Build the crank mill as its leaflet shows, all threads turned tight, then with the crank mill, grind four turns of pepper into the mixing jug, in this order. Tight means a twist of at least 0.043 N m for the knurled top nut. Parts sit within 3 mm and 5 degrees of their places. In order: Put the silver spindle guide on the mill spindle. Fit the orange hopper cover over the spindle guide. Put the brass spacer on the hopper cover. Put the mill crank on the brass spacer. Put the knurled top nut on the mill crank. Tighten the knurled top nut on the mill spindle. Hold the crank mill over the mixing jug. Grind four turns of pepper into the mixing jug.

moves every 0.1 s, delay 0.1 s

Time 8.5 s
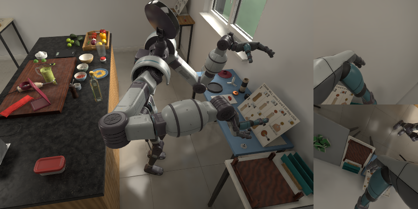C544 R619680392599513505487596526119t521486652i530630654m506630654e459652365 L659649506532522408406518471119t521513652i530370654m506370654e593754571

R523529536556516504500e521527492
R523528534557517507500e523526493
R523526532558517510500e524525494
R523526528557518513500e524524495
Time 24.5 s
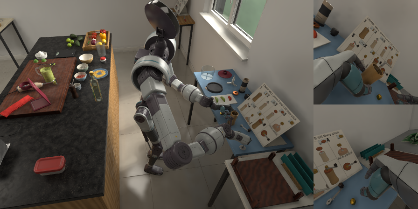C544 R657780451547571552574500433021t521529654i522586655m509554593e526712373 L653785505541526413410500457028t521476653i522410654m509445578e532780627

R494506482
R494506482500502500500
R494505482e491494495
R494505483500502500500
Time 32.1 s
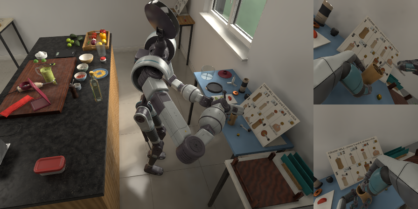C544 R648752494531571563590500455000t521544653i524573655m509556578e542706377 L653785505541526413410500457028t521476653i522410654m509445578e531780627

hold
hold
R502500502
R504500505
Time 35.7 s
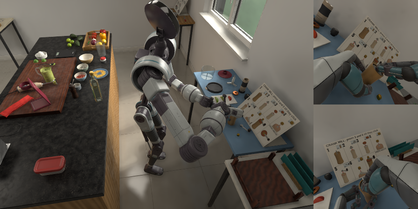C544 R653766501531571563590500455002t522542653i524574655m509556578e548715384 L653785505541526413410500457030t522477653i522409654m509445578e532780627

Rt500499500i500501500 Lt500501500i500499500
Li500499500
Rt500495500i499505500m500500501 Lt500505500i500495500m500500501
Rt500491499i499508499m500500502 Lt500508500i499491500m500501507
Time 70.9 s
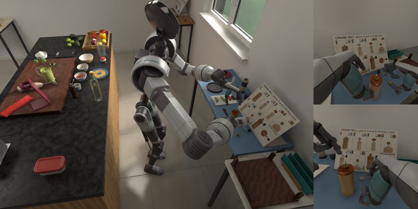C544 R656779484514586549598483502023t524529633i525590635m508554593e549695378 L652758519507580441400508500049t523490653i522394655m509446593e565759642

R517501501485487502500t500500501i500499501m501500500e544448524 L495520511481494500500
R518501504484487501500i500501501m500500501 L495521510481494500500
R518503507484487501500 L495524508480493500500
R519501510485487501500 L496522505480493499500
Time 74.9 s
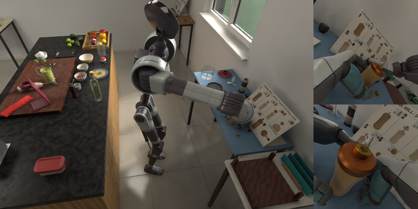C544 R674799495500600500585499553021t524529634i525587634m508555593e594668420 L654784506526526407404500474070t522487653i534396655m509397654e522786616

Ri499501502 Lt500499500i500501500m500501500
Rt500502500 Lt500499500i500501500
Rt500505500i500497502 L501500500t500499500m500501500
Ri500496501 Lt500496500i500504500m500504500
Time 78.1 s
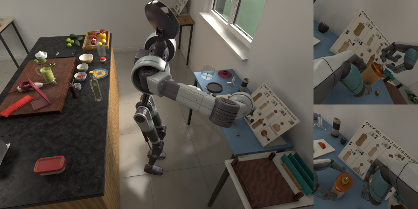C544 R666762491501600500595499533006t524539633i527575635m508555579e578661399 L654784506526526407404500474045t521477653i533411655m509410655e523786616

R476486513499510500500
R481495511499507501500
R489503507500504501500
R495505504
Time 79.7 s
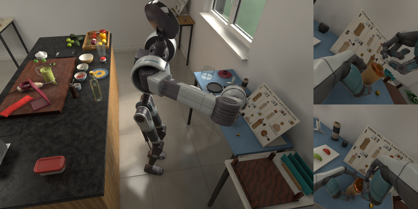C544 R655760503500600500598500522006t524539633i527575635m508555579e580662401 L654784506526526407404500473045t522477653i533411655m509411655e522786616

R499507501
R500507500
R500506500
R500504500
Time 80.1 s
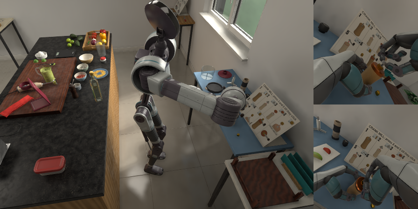C544 R655763504500600500598500522006t524539633i527575635m508555579e581663402 L654784506526526407404500473045t522477653i533411655m509411655e522786616

R500502500
Rt502508497i501490495m500501499
hold
hold
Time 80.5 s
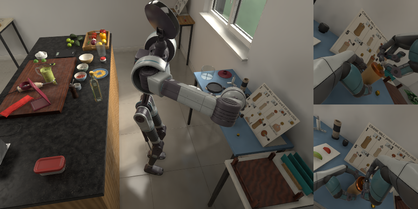C544 R655763504500600500598500522006t524539633i527575635m508556579e581664402 L654784506526526407404500473045t522477653i533411655m509411655e522786616

R500502500t502513495i502487493
R500504500t502515494i503485492
R500507500t502517493i503484491
R500509500
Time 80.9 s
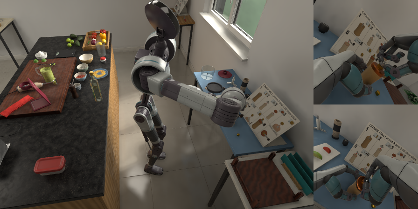C544 R655764504500600500598500522006t525539633i527574634m508556579e581664402 L654784506526526407404500473045t522477653i533411655m509411655e522786616

R499513500
R499516500t502517494
R500517500t501518493i503484494
R500516499
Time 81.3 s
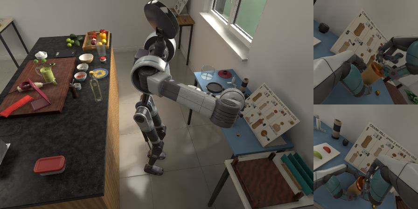C544 R655765504501600501598499522006t525538631i527574633m508556579e581666402 L654784506526526407404500473045t522477653i533411655m509410655e522786616

R500516499 Lt501483497i500510498
hold
hold
R501510499e503500504
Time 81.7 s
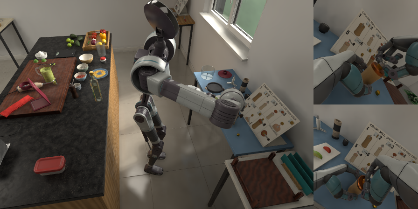C544 R655766504501600501598498522005t524540630i527574634m508556579e581667402 L654784506526526407404500473045t522476653i534410655m509410655e522786616

R501506499
R502502499
R501498499
R501497499499499501500
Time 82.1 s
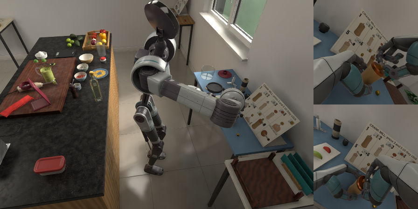C544 R655765504501600501598499522005t524539631i527574635m508556579e581665402 L654784506526526407404500473045t522476653i534411655m509410655e522786616

R501496500
hold
Ri503483490
hold
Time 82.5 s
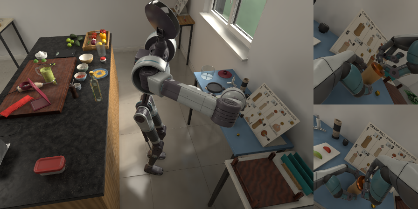C544 R655764504500600500597500522005t524540633i527575636m508556579e581664402 L655784506526526407404500473045t523477653i534411655m509411654e522786616

hold
hold
hold
Rt501509496i500490495
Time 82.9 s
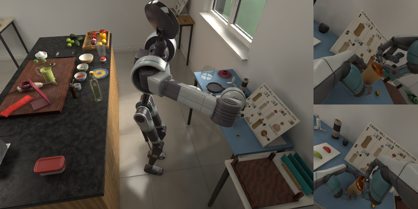C544 R655764504500600500597500522005t524540633i529575636m508556579e581664402 L655784506526526407404500473045t523477653i534411655m509411654e522786616

R499500500t500501500i500499500
R499501500t500499500i500501500
hold
R500499500t500499499i500500499
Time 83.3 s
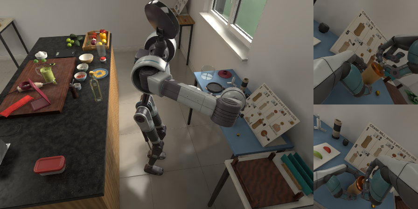C544 R655764504500600500597500523008t524538633i529576637m508556579e581664402 L654784506526526407404500473045t522477653i534411655m509411654e522786616

R500495500i500500499
R500488500t500496499i500504499
R499482500t500492501i498509499m500499506e498486499
R500477500i497509499m500498509e497483499
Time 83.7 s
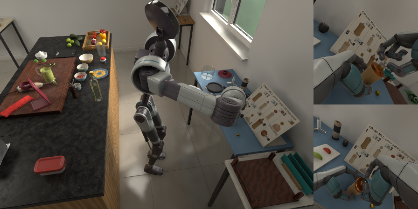C544 R655761504500600500597500523011t524536632i529579636m508556579e581663402 L654784506526526407404500473045t521477653i534411655m509411654e522786616

R500477500t500497501m500499510e497484499
R500481500i498502500m500500507e497488499
R500488500m500500505e498492500
R500493500m500500503
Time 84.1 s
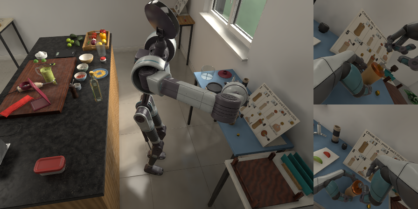C544 R655752504500600500597500523019t524531633i526586635m508554590e579656401 L654784506526526407404500473045t521477653i534411655m509411654e522786616

Rm500500502
hold
Rm500500501
hold
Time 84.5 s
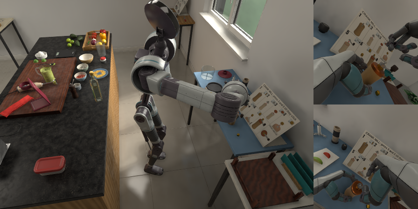C544 R655751504500600500597500523019t524531633i526586635m508554592e579655401 L654784506526526407404500473045t521477653i534411655m509411654e522785616

Rt501497505i499504507m500500506
Rt501485515i501518517m499502525
Rt500470519i501534518m498527550
Rt499466514i504536510m500567553
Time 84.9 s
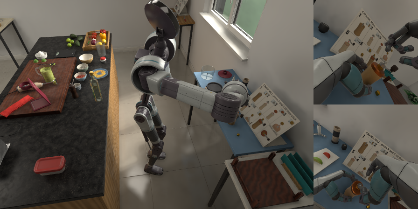C544 R655751504500600500597500523034t525522644i525599649m508554610e579655401 L654784506526526407404500473045t521477653i534411655m509411654e522785616

Rt499470504i506520502m502564534
Rt497484499i507507500m502546511
Rt498492498i505503499m501521500
hold
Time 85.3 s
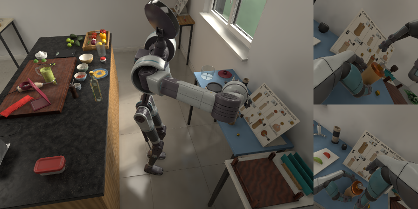C544 R655751504500600500597500523116t522488652i532625655m509623655e579655401 L654784506526526407404500473045t521477653i534411655m509411654e522785616

R500499499t499502501i501499500m500498499
R501497494500501500500t499506501i500493501m500491500
R502494488t500510501i500490501m500488500
R504491477500503500500t500511501i500490500m500489500
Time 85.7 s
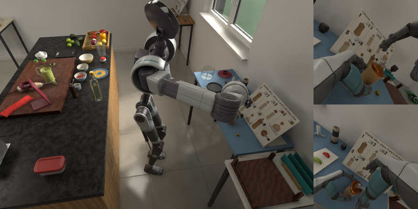C544 R655750502500600500598500522113t521489653i533624655m509622654e578655401 L654784506526526407404500473045t521477653i534411655m509411654e522785616

R505490467500504500500t500511501i500490500m500489500e483493483
R505494458500505500500i500490500m500489500e479495480
R504502455500507500500i500489500m500489500e478501479
R504515457500508500500t500501498i500489500m500489500e482510483
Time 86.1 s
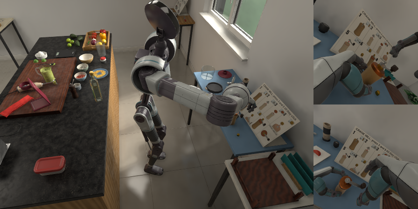C544 R657747488500600500599500516086t521503655i533610655m509608654e572653394 L654784506526526407404500474045t522477653i534411655m509411654e522786616

R502530464500508500500t500504499i500489500m500489500e489517488
R501542474500508500500t500508499i500489500m501489500e497524494
R500549483499508500500t500510500i500489500m501489500e503529499
R500547491499507500500t500511500i500494500m500495500e506529503
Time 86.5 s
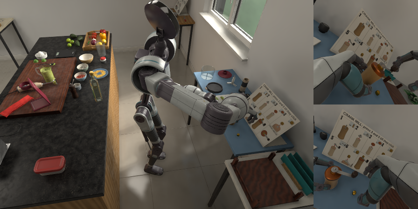C544 R658760474500600501600500504066t521508653i533596655m509594654e566659388 L654784506526526407404500473045t522477653i534411655m509411654e522786616

R501540496499505499500t500511500i500495500m500496500e507526505
R500530500500503499500t500511500i500496500e506519504
R500520500500502500500t500511500
R500509500t500505499i500496499m500496499
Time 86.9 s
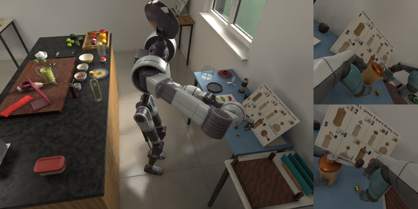C544 R659776472500600500600500497047t521522653i533589655m509589654e569670390 L654784506526526407404500473045t522477653i534411655m509411654e522786616

R500502500500501499500t500499500i500499500m500499500
Rt500501500
Rt500504500i500499500m500499500
Rt500501500i500501500m500501500
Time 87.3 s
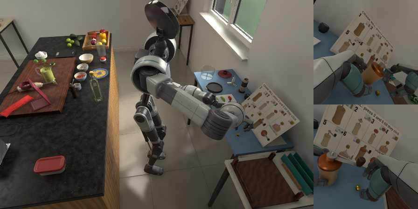C544 R659777472500600500600500496042t521525653i533588655m509587654e569672390 L654784506526526407404500473045t522477653i534411655m509411654e522786616

R503502501t500501500i501500500
R507504501t500501500i500501500
R512508502t500501500
R517511502
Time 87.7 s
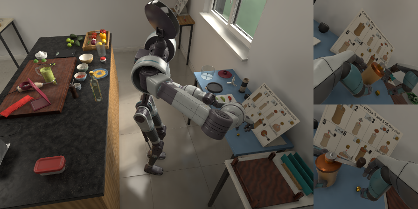C544 R661778472500600500600500496040t521527653i534588655m509588654e570672391 L654784506526526407404500473045t522477653i534411655m509411654e522786616

R520513503
R521513502e514506514
R520513502
R519511502
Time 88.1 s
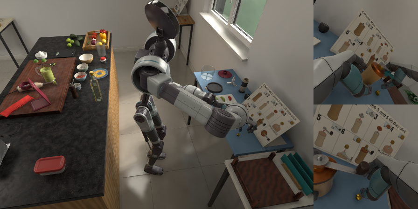C544 R669784474500600500600500496040t521527653i533588655m509588654e575675396 L654784506526526407404500473045t522477653i534411655m509411654e522786616

R514509502
R509506501
R504503500
hold
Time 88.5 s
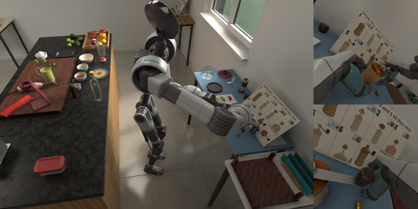C544 R674787474500600500600500496040t521527653i533588655m509588654e579678400 L654784506526526407404500473045t522477653i534411655m509411654e522786616

hold
hold
R492497498 Lt503478496i498511497m500511497
R484493496 Lt504467492i497516496m500516495
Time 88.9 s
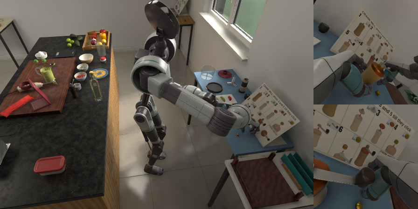C544 R674787474500600500600500496040t521527653i533588655m509588654e579678400 L654784506526526407404500473045t522477653i534411655m509411654e522786616

R477491494e487492486 Lt504466491i497517495
R472493495e485492485 Lt504464490i498518495m499518494
R472499497
R477506498
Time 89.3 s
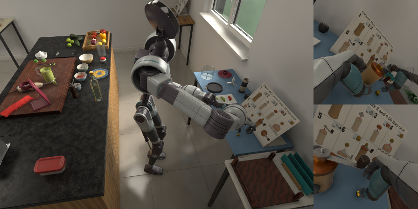C544 R664784472501600500600499496040t521527653i533588655m509588654e574676394 L654784506526526407404500474044t522476653i533412655m509411654e522786616

R485515499
R493519500
R498518500
R500514500e504505504
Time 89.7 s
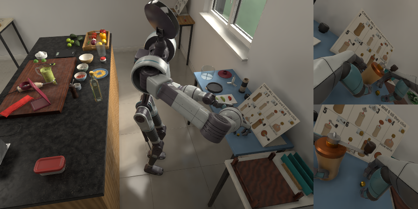C544 R659790471500600500600500496040t521527653i533588655m509588654e570680391 L654784506526526407404500474044t522476653i533412655m509411654e522786616

R500510500e504503504
R500506501
R500503500
hold
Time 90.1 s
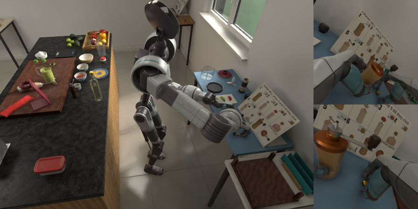C544 R659793472501600500600500496040t521527653i533588654m509588654e571681392 L654784506526526407404500473044t522476653i533412655m509411654e522786616

Ri501501500
hold
Rt500501500i501499500m500499500
Rt500505500i500496500m500495500
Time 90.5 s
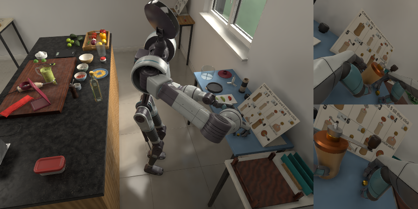C544 R659793472500600500600500496040t521527653i534588654m509588654e571681392 L654784506526526407404500474044t522476653i533412655m509411654e522786616

hold
Ri500496500m500495500
Rt501505500i500496500m500495500
Rt501505500i500496500m500495500
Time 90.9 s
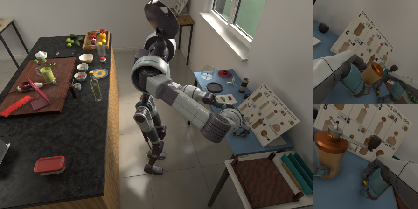C544 R659793472500600501600500496033t521529653i534584654m509583654e571681392 L654784506526526407404500474044t522476653i533412655m509411654e522786616

Rt501505500i500496500m500495500
Rt501506500i500496500m500495500
Rt501507499i500496500m500495500
Rt500507499i500496500m500495500
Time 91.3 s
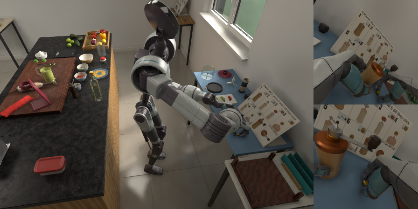C544 R659793472500600501600500496026t521531654i534579654m509576654e571681393 L654784506526526407404500474044t522476653i533412655m509411654e522786616

Rt500507499i500496500m500495500 Lt503465491
Rt500505500i500496500m500495500
Rt500504500i500496500m500495500
Rt501500500i500495500m500499500
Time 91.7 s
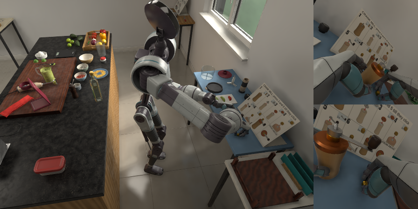C544 R659793472500600500600500496015t521537653i534574654m509571655e571681393 L654784506526526407404500474044t522476653i533412655m509411654e522786616

Rt500499500i500495500
Ri500495500
Ri500495500
R499504499t500505499i499499499m500498499
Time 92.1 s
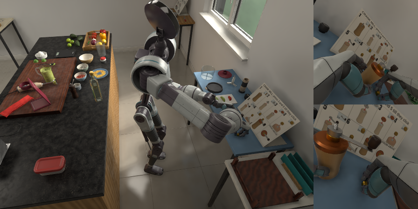C544 R659793472500600500600500496013t521536653i534569655m509571655e571681393 L654784506526526407404500473044t522476653i533412655m509411654e522786616

Rt501511498i499498499m499495498
Rt502516496i498496498m499493497
Rt502516496i499494498
R500502499i499493497m500493497
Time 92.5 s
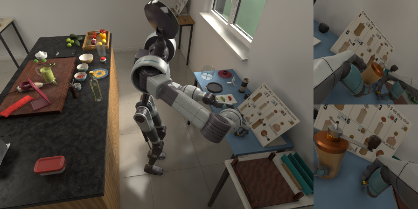C544 R659793472500600500600500496010t521539653i534570655m509569654e571682392 L654784506526526407404500473044t522476653i533412655m509411654e522786616

R500500499
R500496499
R500490499i498493498
R502481498500499500500
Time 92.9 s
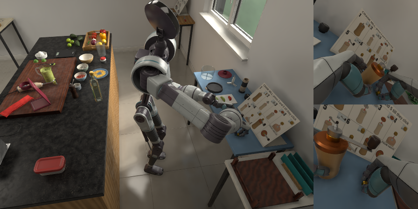C544 R659792471500600500600500496010t521539653i534569654m509569654e571681392 L654784506526526407404500473044t522476653i533412655m509411654e522786616

R503474498e497481497
R506465496500497500500e497474496
R509458494500495501500e495470494
R509453494500493501500e493467494
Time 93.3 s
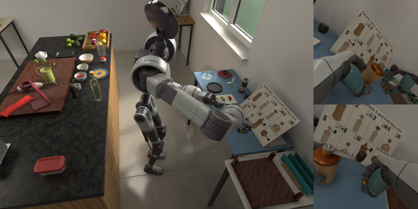C544 R661780470501600500600499500010t521539653i534569655m509569654e570674390 L654784506526526407404500473044t522476653i533412654m509411654e522785616

R510447497500491500500e492464496
R507445504500489500500e493463498
R502448512500488501500e495466500
R497453521500487501500e498469503
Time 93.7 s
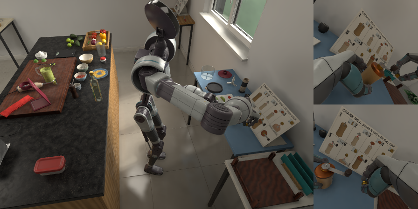C544 R664758470501600500599499513010t521539653i534569655m509569654e566659388 L654784506526526407404500474044t522476653i533412654m509411654e523786616

R494457529500486501500e500472506
R491471537500485501500e506480510
R490485542501484501500e512488513
R490505541501487501500e517499515
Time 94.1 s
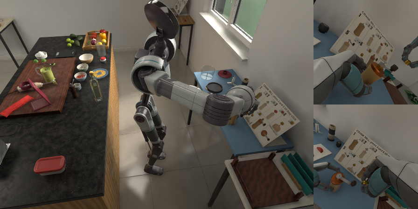C544 R661742483501600500594500534010t521539653i534569655m509569654e566648390 L654784506526526407404500473044t522476653i533412654m509411654e522785616

R493516535500490500500e518507515
R496522525500494500500e516512512
R498523516501497500500e512514509
R499517508
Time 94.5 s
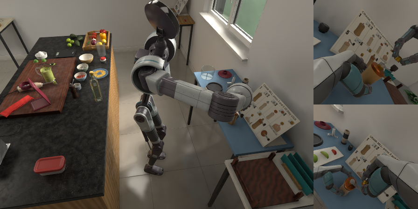C544 R658749497500600499589500546010t521539653i534569655m509569654e573649397 L654784506526526407404500473044t522476653i533412654m509411654e522786616

R500508503
hold
R499502500
hold
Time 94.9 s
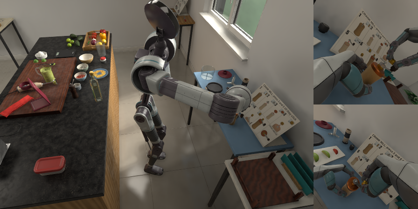C544 R658753498500600500589500546010t521539653i534569655m509569654e575653398 L654784506526526407404500473044t522476653i533412654m509411654e522785616

hold
R499501503
R497501506
R496502511
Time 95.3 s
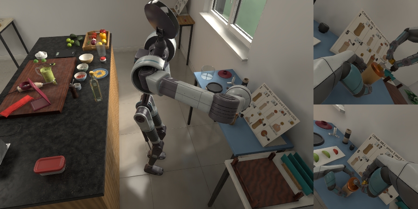C544 R657753499500600500589500546010t521539653i534569655m509569654e575653398 L654784506526526407404500473044t522476653i533412654m509411654e522785616

R495502513
R495503513
R496503510
R498504506
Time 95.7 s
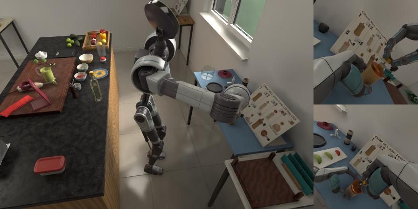C544 R655754504500600500589500546010t521539653i534569655m509569654e577655400 L654784506526526407404500473044t522476653i533412654m509411654e522785616

R499504503
R499505501
R499506500
R500507499
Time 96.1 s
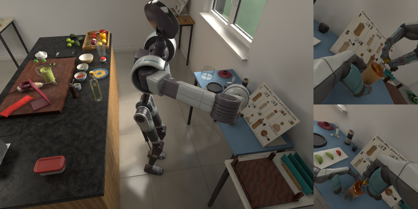C544 R655755505500600500589499546010t521539653i534569655m509569654e578656400 L654784506526526407404500473044t522476653i533412654m509411654e522785616

R500508499
hold
hold
hold
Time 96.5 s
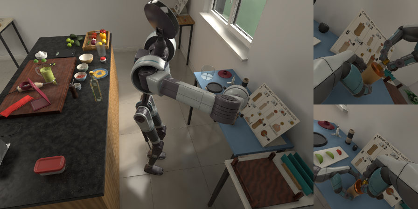C544 R655757505500600500589500546009t522539653i534569654m509569654e578657400 L654784506526526407404500473044t522476653i533412655m509411654e522785616

Rt500514496m499494498
R501501500500502500500t500515496
R501501500500517500500t500516495i499493497m499493497e505506504
R501501499499533500500
